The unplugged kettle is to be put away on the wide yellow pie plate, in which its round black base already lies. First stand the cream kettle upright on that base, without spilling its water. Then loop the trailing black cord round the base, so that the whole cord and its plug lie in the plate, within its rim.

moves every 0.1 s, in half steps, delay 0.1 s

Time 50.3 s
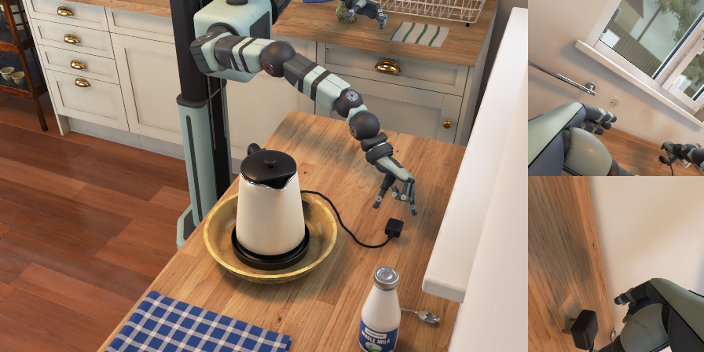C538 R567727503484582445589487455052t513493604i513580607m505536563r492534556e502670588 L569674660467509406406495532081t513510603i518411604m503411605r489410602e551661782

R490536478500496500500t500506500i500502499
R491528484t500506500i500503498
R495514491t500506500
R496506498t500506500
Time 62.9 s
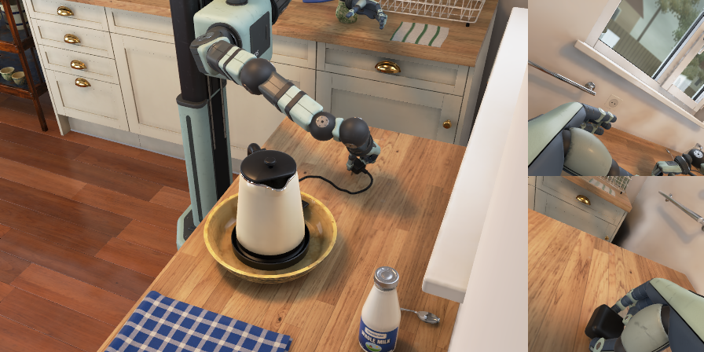C538 R552733559477595523579505561021t512515605i512562605m506536562r492534555e489676577 L569674659467509406405495532081t513510603i518411604m503411605r489410602e551661782

Rt501507499i501492499
Rt500507499m500500497
Rm500500497r500500498
Rr500500498
Rm500500497r500500498
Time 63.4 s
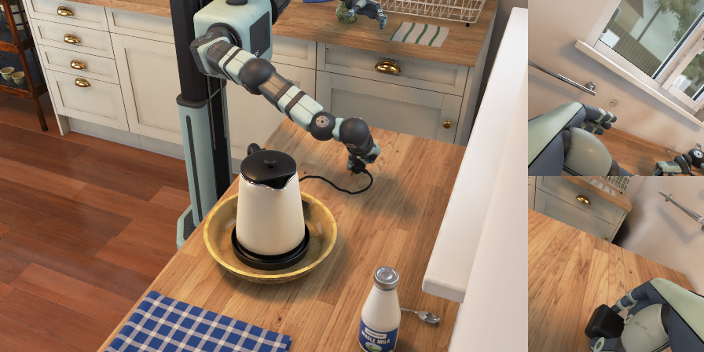C538 R552733559477595523579505561020t513516604i513560605m506536558r492534552e489676577 L569674659467509406405495532081t513510603i518411604m503411605r489410602e551661782

R497500502
R497502502r500501498
R496504505m500501499
hold
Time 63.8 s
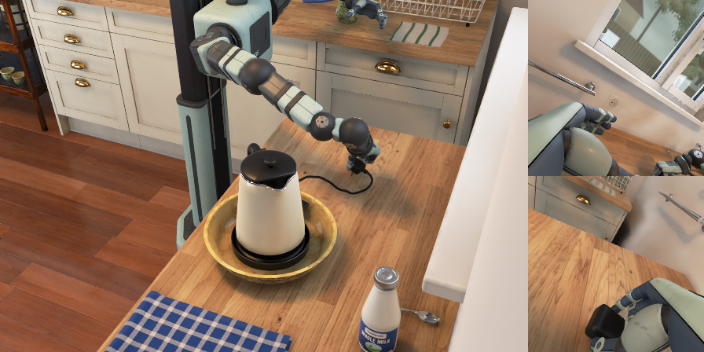C538 R552733559477595523579504561020t512516604i513560605m506536555r492535549e489676577 L569674659467509406405495532081t513510603i518411604m503411605r489410602e551661782

R494502506
R493500509
R490502511
R490502511
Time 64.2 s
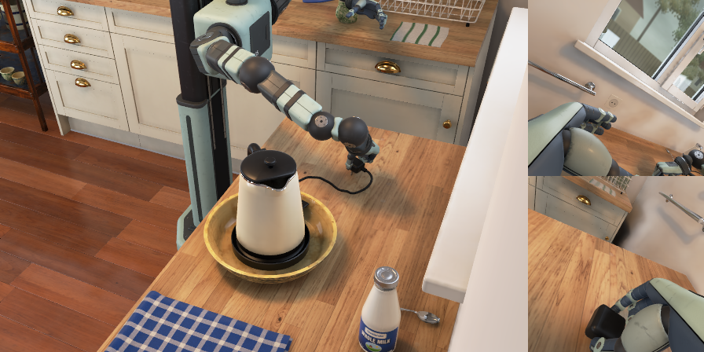C538 R551733559477595523579504561020t512516604i513560605m506537555r492535549e488675577 L569674659467509406405495532081t513510603i518411604m503411605r489410602e551661782

R491502512
R491504512
R491502512
R490504511
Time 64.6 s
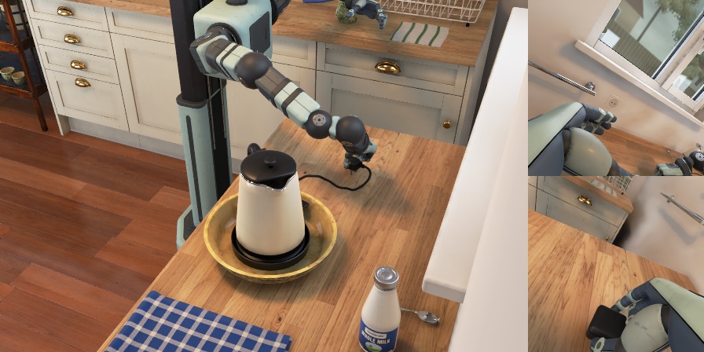C538 R550734561477595523579504561020t512516604i513560605m506537555r492535549e487672577 L569674659467509406406495532081t513510603i518411604m503411605r489410602e551661782

R492502510
R494502506
hold
hold
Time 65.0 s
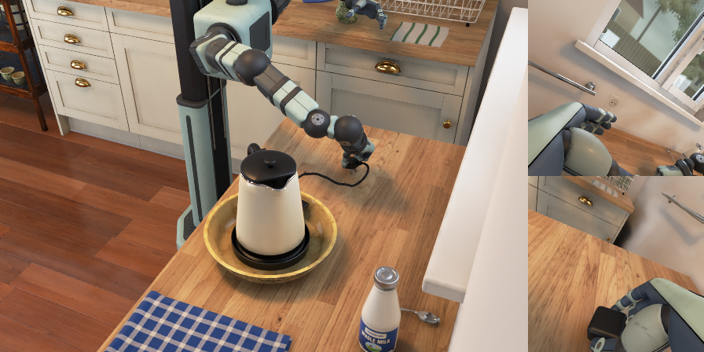C538 R549734562477595523579505561020t512516604i513560605m506537555r492535549e486670577 L569674659467509406405495532081t513510603i518411604m503411605r489410602e551661782

hold
R486490511500498500500t502511498i501490498m500500499r500501499
R469480523501494502500t502513498i501488497
R448478538504480502500t502514498i501487497r500501498
R428482547505466504500m500501499
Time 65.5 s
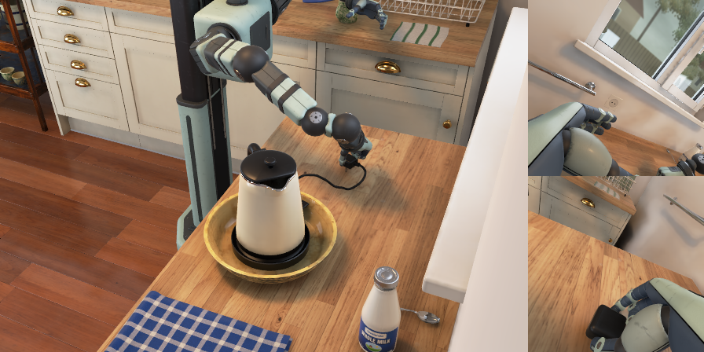C538 R546733564476594523578505562020t512516604i513560605m506537554r492536548e484666577 L569674659467510406406494532081t513510603i518411604m503411605r489410602e551661782

R412488552504458507500
R405490551503454510500
R400494547504454511500
R398498539504454514500
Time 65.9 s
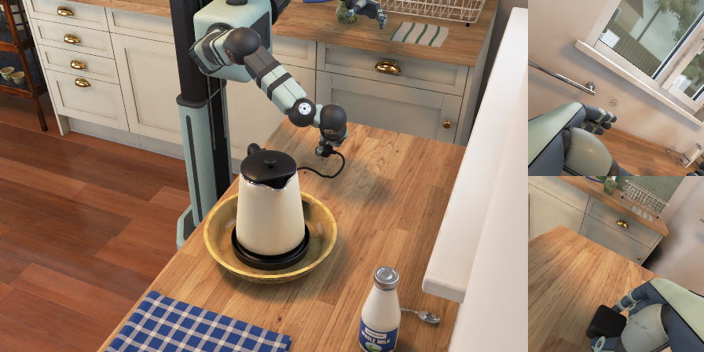C538 R529730574467593518558505581020t512516605i512560605m506538553r492536547e480655580 L569674659467509406406495532081t513510603i518411604m503411605r489410602e551661782

R395500531505456516500
R393500523503458517500
R390502511504462519500
R391502499505466520500
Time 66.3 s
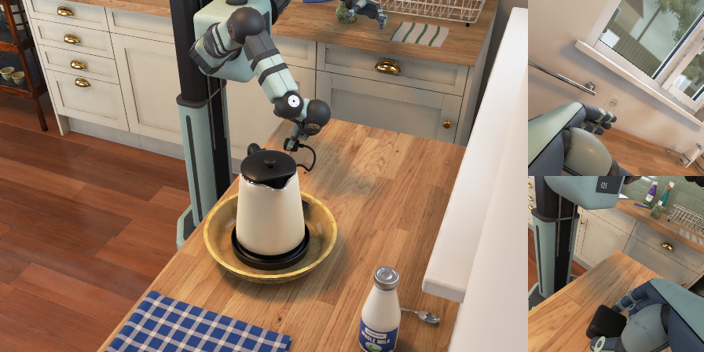C538 R507729580454588508529507595020t512516605i512560605m506538553r492536547e484646588 L569674659467509406406495532081t513510603i518411604m503411605r489410602e552661782

R390504490505466520500
R390504486505468520500
R393502480503470521500
R395502471501470521500
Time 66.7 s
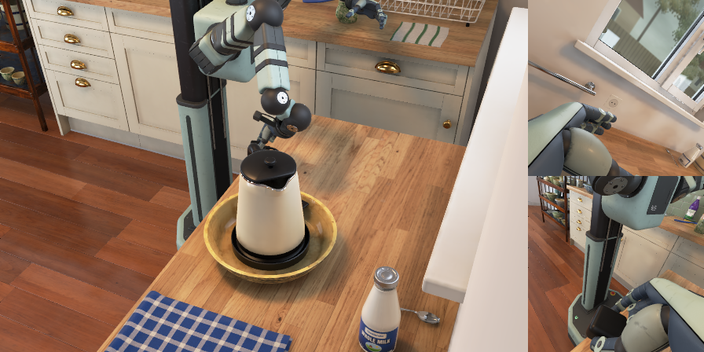C538 R484730578441581499505505600020t512516605i512560605m506538553r492536547e496646598 L569674659467509406406495532081t513510603i518411604m503411605r489410602e551661782

R397500463498470520500
R400500457496472521500
R402502448493470520500
R405502442492468518500
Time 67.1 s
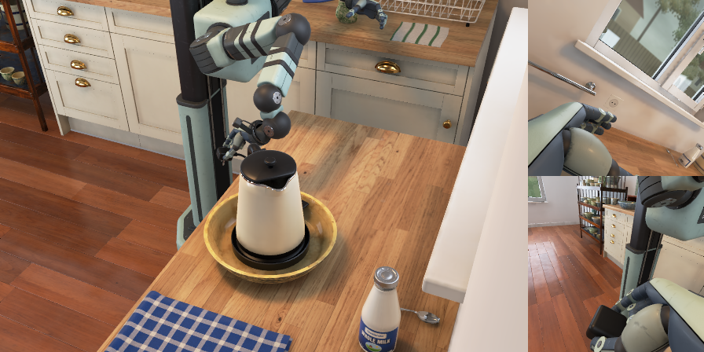C538 R462729571432572486484505599020t512516605i512560605m506538553r492536547e514662606 L569674660467509406405494532081t513510603i518411604m503411605r489410602e551661782

R413502435491464517500
R416502429490462518500
R422502423487460517500
R427500420486458515500
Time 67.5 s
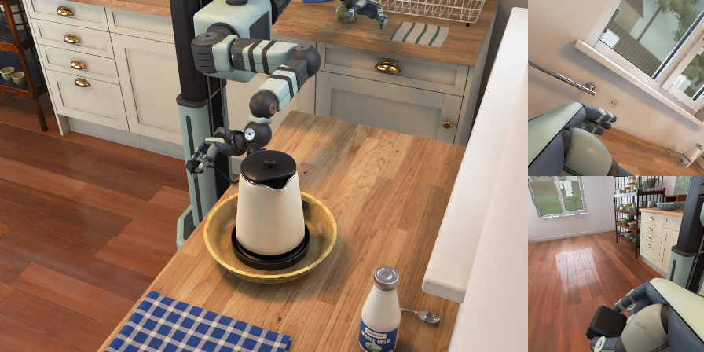C538 R444730557430562464460507591020t512516605i512560605m506538553r492536547e520684606 L569674660467509406405494532081t513510603i518411604m503411605r489410602e551661782

R435500413487456513500
R442500406489456509500
R454500406490458506500
R462498411491462505500
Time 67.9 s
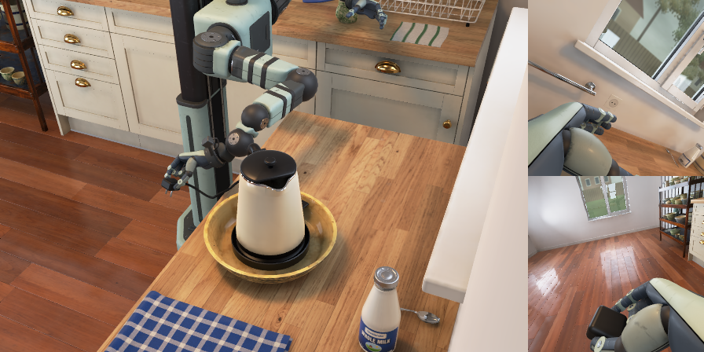C538 R431729538440552439433509574020t512516605i512560605m506538553r492536547e517699602 L569674660467509406406495532081t513510603i518411604m503411605r489410602e551661782

R471498424492468502500
R475498438492472502500
R481500456494480501500
R487498470496486500500
